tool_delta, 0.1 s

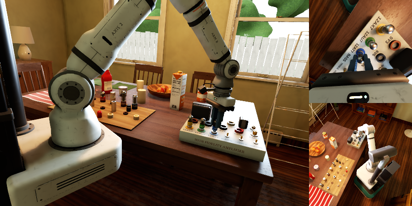R 268 303 675, 0 100 0, -36 0 93, 19. Base. Camera 400, 2 32 95, 100 -6 0

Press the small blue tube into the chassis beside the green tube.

R500500508500500500481 B500500500
